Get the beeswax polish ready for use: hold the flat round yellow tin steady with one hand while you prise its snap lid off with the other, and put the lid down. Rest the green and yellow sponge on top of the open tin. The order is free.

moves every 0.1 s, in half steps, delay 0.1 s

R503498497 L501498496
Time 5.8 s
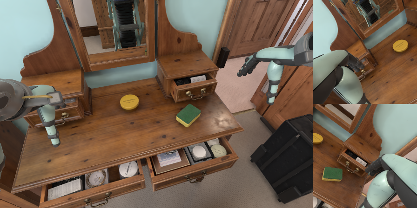C547 R567576338500600501472499596096t515488623i521606624m504606625r487607622e653553308 L440584313499600500527500404096t515512623i521394624m504394625r488393622e423582224

R501498496
R500498497i501500500r500489501
Ri502500500m501500500r500458494
Rm502500500r502437467
Rm502500500r503449447
Ri501500500r502477457
Rr501496479
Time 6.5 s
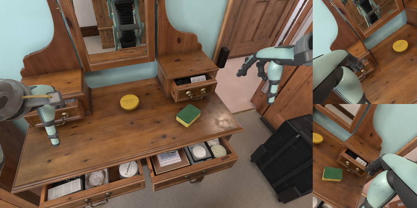C547 R566576338500600501472499596096t515488623i523606624m506606625r490540581e653553308 L440584313499600500527500404096t515512623i521394624m504394625r488393622e423582224

Rr500499493
Rr500500495
Lm500502500
Li498500500m500519499r500511501
Rr500500499 Li496500500m500544485r500542494
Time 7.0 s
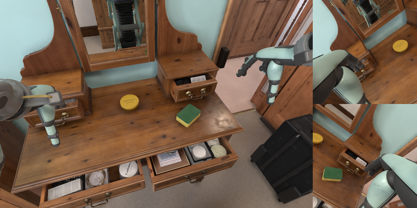C547 R566576338500600501472499596096t515488623i524605624m506606625r490540567e653553308 L440584313499600500527500404096t515512623i521394624m504395625r488393622e423582224

Li495500500m501555462r502564467
Lm502542456r503551448
Li498500500m502518468r502524455
Lm501504487r501503476
Lm500501494r500500492
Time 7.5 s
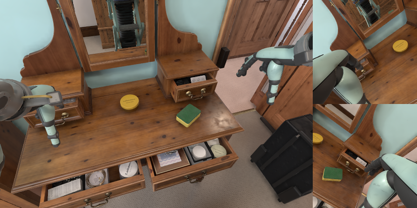C547 R566576338500600501472499596096t515488623i524605624m506606625r490540566e653553308 L440584313499600500527500404072t515512623i516395624m506456580r490460572e423582224

L501500498m500500496r500500496
R486510504499500504500 L505508512501500496500r500500498
R462530515498500512500 L510520535503498490500
R441546527497500516500 L517534555506496484500
R431554533496500520500 L521542569507494482500
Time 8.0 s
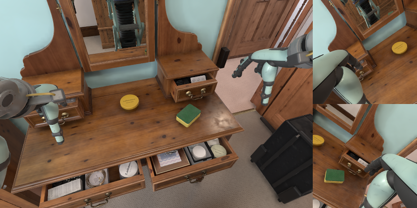C547 R561580340495600500472499596096t515488623i524605624m506606625r490540566e649557311 L442586319504600502528500404072t515512623i515394624m506456575r490460566e425586229

R425558534495500522500 L523544576508494481500
R426558532495500522500 L524542574509496479500
R425558531496500523500 L524544572509496479500
R425558534498500522500 L522544573508494481500
R425560534498500522500e445546509 L523546576507494479500
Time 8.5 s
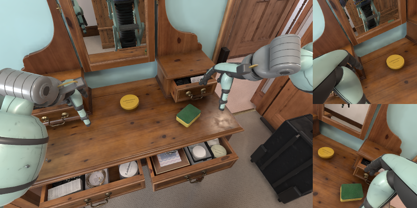C547 R539596350476597495472498596096t515488623i524605624m506606625r490540566e637570314 L448599340523597509533501405072t515512623i515394624m506456575r490460566e435594241

R425560534496500523500 L524544574508494478500
R427560535496500523500 L524544572509494479500
R425558534496500523500 L524542572511494481500
R425558534496500523500 L522542573508494481500
R425558534496500523500 L522542573508494481500
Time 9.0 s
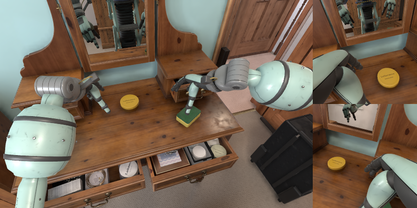C547 R517613360457590490472497596096t515488623i524605624m506606625r490540566e623583314 L455611362541589517538500407072t515512623i515394624m506456575r490460566e447598253

R433552530498500522500 L522538565508496481500
R443544525499500517500 L519532552507496485500
R462530515500500513500 L513518531506496489500
R483510504 L507506511
hold
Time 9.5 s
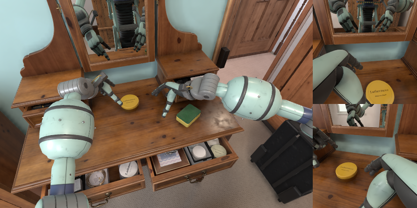C547 R502625367444582487472496596096t515488623i524605624m506606625r490540566e612591312 L459620377553582523540499409072t515512623i515394624m506456575r490460566e455597261

hold
hold
hold
L499496494
R501496493 L501494493
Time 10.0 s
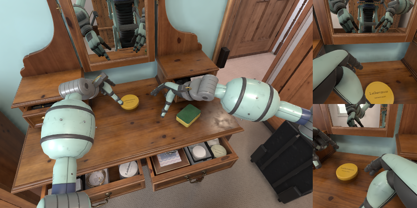C547 R502624367444582488472495596096t515488623i524605624m506606625r490540566e612591312 L459620377553582523541500409072t515512623i515394624m506456575r490460566e455597261

L501494493
hold
hold
L503502497
L513528506
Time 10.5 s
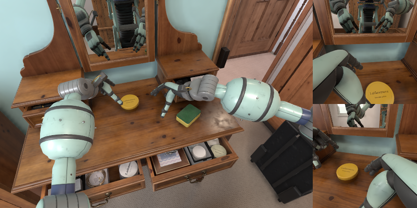C547 R502624367444582488472495596096t515488623i524605624m506606625r490540566e612591312 L459620377552582523541500409072t515512623i515394624m506456575r490460566e455598261

L525556513
L533570517
L533568517
L529554511
L524534502
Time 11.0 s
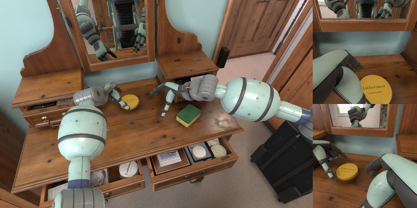C547 R502624367444582488472495596096t515488623i524605624m506606625r490540566e612591312 L466636382553582523540500409072t515512623i515394624m506456575r490460566e464600265

L514514496
hold
hold
Lt500498500i500501500
L501494493t500495501i500505501
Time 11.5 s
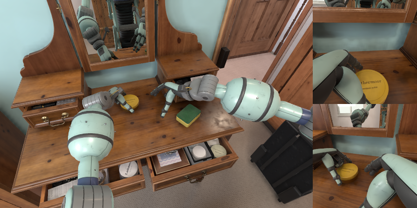C547 R502624367444582488472495596096t515488623i524605624m506606625r490540566e612591312 L468639383553582523541500409072t515512623i515395624m506456575r490460566e465600266

Lt500492501i500508501
Lt500491501i500509501
Lt500490501i500510501
Lt500489500i500510500
Lt500489500i500501500
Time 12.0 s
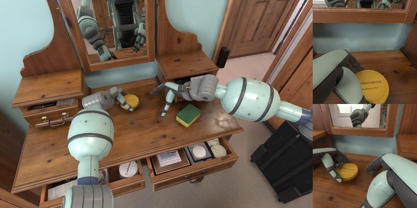C547 R502624367444582488472495596096t515488623i524605624m506606625r490540566e612591312 L468639383552582523541500409055t515501625i516406625m506456575r490460566e465600266

Lt500481501i500520501m500500498r500500499
L502494491t502462497i502541496m500500497r500500497
Lt504447489i505559486m500500497
Lt505447488i506556486m500500497r500500497
Lt505445486i506556485m500500497r500500497
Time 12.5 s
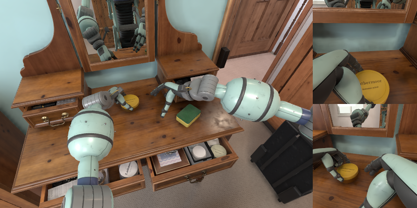C547 R502624367444582488472495596096t515488623i524605624m506606625r490540566e612591312 L468639383552582523541500409049t515497625i515408625m506456572r490460563e465600266

Lt504447486m500500497
L503492490t503449487i509559485m500500497r500500497
L514476480500498500500t502452488m500500497r500499497
L530462467
R502496494 L544468453t502453488i508562486m500500497r500499498
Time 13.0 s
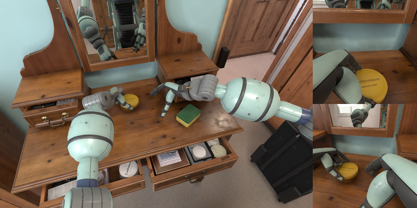C547 R502624367444582487472496596096t515488623i524605624m506606625r490540566e612591312 L470637381552582524541500409047t515492625i513404623m506456567r490459559e463604262

L554486441
L557502441m500500497r500499498e498534467
L546512450
L530522467
L514524483
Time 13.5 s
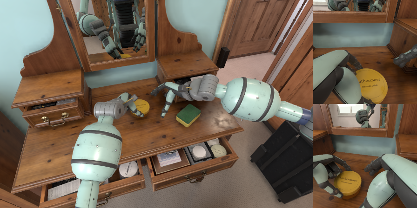C547 R502624367444582488472495596096t515488623i524605624m506606625r490540566e612590312 L483636368552582524542500409047t513491625i516404624m506456563r490458556e461614251

L506514492
hold
hold
hold
Lt506454488m500499499r500499500
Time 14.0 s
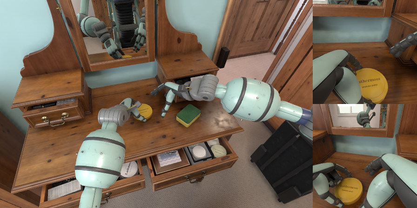C547 R502624367444582488472495596096t515488623i524605624m506606625r490540566e612590312 L484639367552582524541500409047t513491625i516404624m506456563r490458556e462615250

hold
hold
L503496497
hold
hold
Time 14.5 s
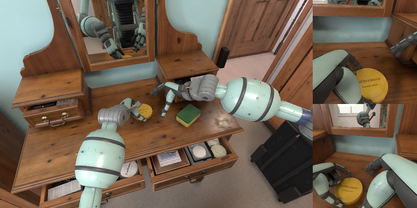C547 R502624367444582488472495596096t515488623i524605624m506606625r490540566e612591312 L484639367553582524541500409047t514492625i516404624m506455562r490457556e462615250

Lt506453488i505563485
R497500497
R479510503e456494503
R457522511
R448536516
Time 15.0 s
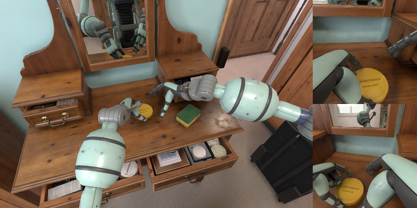C547 R499626368444582487472496596096t515488623i524605624m506606625r490540566e607590312 L484639367552582524541500409047t514492625i517404624m506455562r490457556e462615250

R447548513
R462554505
R483552496t500502501i500495501m500498500 Lt507453488
R495540493t500505501i500492501m500495500
R499528492t500508501i500490501m500492500
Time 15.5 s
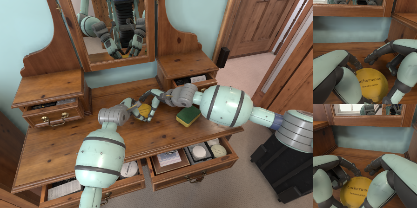C547 R488639371444582487472496596096t515489623i524602625m506605625r490540566e594594308 L484639367552582524541500409047t515492625i517404624m506455562r490457556e462615250

R499514492500500497500t500511501i500490500m500490500
Rt500512501i500489500m500489500
R501496493500500500500t500513501i500501500m500489500
Rt501515501m500489500
Rt502514501m500501500
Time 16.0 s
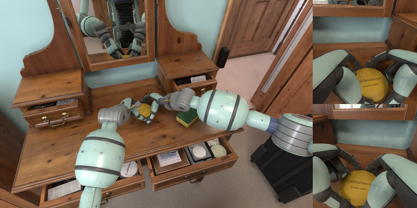C547 R488642371444582487472496596079t512499624i524595625m506592625r490540566e593594308 L484639367552582524541500409047t516491625i516404624m506455562r490457556e462615250

Rt503509501i500494501m500496500
Rt504530499i499483501m500484498r500501498
Rt506549491i499473499m500473495r500500497
Rt506556487i498471499m500471494r500500497
Rt506556486i498471498r500500497
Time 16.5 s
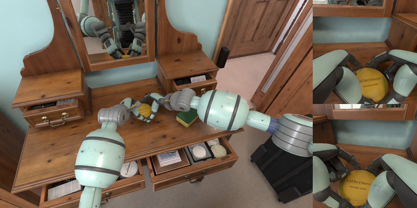C547 R488642371444582487472496596074t512503624i524593626m506590625r490540563e593594308 L484639367552582524541500409047t516491625i516403624m506455562r490457556e462615250

Rm499472494r500500497
Rr500500497
Rr500501497
hold
Rr500501497
hold
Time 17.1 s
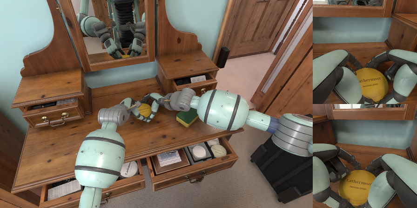C547 R488642371444582487472496596073t512503625i524593626m505590625r490542558e593594308 L484639367552582524541500409047t516491625i516403624m506455562r490457556e462615250

hold
Rr500501499 L503496497496500499500
L503494497491500498500
L504492498488500495500
L504490498488500495500t507455488i505565484
L503490497488500495500
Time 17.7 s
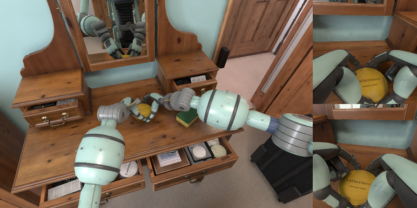C547 R488642371445582486472497596073t514503625i523593626m505589625r490543556e592594308 L484639367554582519541494409047t513490625i517403623m506455562r490457556e462613252

L501490498488500495500
L501488498487500494500
Rt501556485m502474494r500501499 L503488497485500496500
L503488497485500496500t512455488
L501492498488500495500
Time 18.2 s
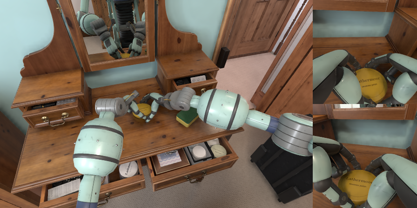C547 R488642371445582486472497596073t512502624i525592626m505588625r490543556e592594308 L484637367556582511540484410047t516490625i512403623m506455562r490457556e462609257

L500494497493500496500
Lt503455488
Rt509557486
Lt501455488
Rt507544493i497480499m500480496
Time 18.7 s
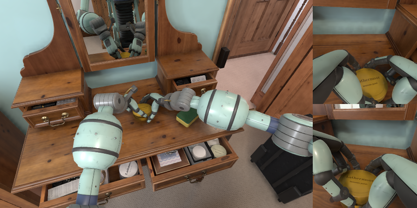C547 R488642371445582487472497596073t509502624i525591626m506588625r490544555e593594308 L484636367558581507540479411047t518490625i512403623m506455562r490457556e462608258

Rt502516500i499493500m500493499
Rt499500500i500501500m500501500 L501496496
Rt499500500 L501492496t502455488
Rt500501500i500501500m500501500 L499486494502498501500
Rt501501500i500501500m500501500 L490476484510498503500
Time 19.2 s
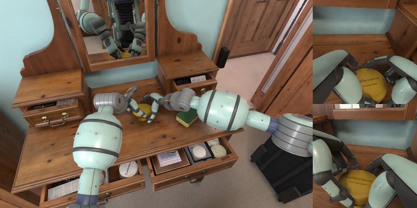C547 R488642371444582487472496596078t508498623i525593625m506589625r490544555e592594308 L484636367558581507540479411047t517490625i512403623m506455562r490457556e462608258

Rt501499500i500503500m500503500 L480472471518500507500t501455488i510566484
Rt503494500i500507500m500507500r500499503 L468476458521500507500
Rt504492500i499509500m500510500r500499505 L460484448517500504500t500455488i509566484
Rt505492500i499509499m500511500r500499505 L455496445513500503500
Rt504493499m500510500r500499505 L457508446507500504500
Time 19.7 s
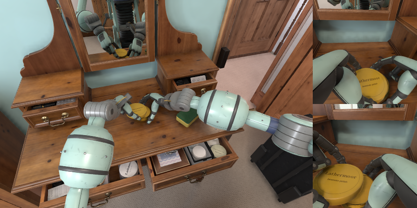C547 R488642371444582487472496596093t511493623i525602625m507598626r490542559e592594308 L476630358554582520541495409047t514490625i515403623m506455562r490457556e453614243

Rr500499505 L458520450504500501500
Rt501498500r500499504 L461530452
Rr500499503 L468538458
R505492494r500499502 L473542464
R511466496 L485536480
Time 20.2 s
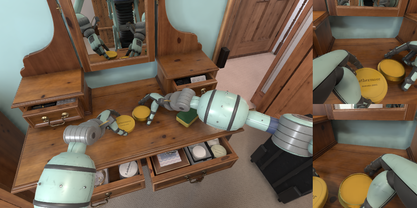C547 R488642371444582487472496596096t514487623i524604625m507606626r490541565e593594308 L466638346553582522542498409046t512490625i517403623m506455562r490457556e448618229

R518438497 L496528492t505466493i502553493
R528426492503498497500e522466521 L503514497t502488500i500518502
R538428485505494491500 Lt499500500i500499500
R548438477507486485500 Lt499498500
R551454470509480479500 Lt499497500i500496499
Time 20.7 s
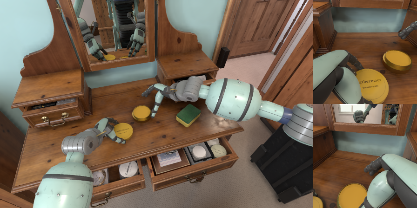C547 R495626370448585488469494595096t515487623i524604625m507606626r490540566e604587313 L464643345553582522541497409051t513494625i517403624m506455562r490457556e448619228

R557460466510478475500 Lt499498500
R558464465510478475500 Lt499501500i500497500
R558466468510478475500 Lt500504499i499496500m500501503r500501503
R560470472510478475500e532462508 Lt502509499i499497501m500502507r500502506
R561476483512476476500 Lt503514499i499497501m500501509r500503507
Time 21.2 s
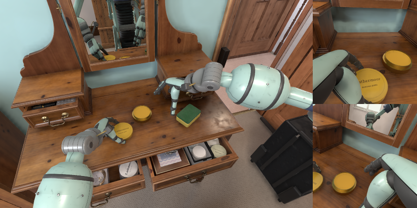C547 R511616362471595490450494586096t515487623i524604625m507606626r490540566e618577316 L464643345553582522541497409055t512496624i517397623m506456564r490458558e448619228

R560484493512478476500 Li499497500m500501507r500501505
R560492503510478475500 Lt501509500i499499500m500500505r500501504
R559498510510478475500 Lt500506499
R551500514509482479500 Lr500500502
R542500512508486484500
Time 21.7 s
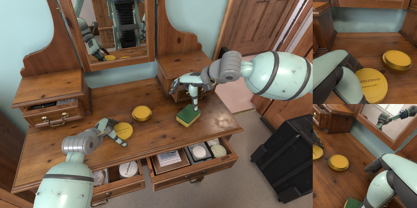C547 R528614363494600498432498573096t515487623i524604625m507606626r490540566e627570316 L464644345553582522541497409071t515512623i515394624m506457573r490460565e448619228

R525498505505492491500 L500498497m500500501
Lt500499500
hold
hold
R501526496 L494468495
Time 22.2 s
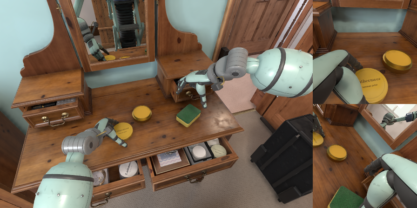C547 R533614365500600501428500570096t515487623i524604625m507606626r490540566e628570316 L464644345553582522541497409071t515512623i515394624m506457574r490460566e448619228

R501552496t500504502i499498501m500499500 L489438491
R501572496t500507502i499495501m500495500e480534496 L484420479499502504500e473466514
R501578496500500500500t500510501i500492500m500492499 L483418465498502509500
R501574496t500510501i500490500m500490500 L485420449496506515500
R501566496t500511500i500490500m500489500 L488426436494508523500
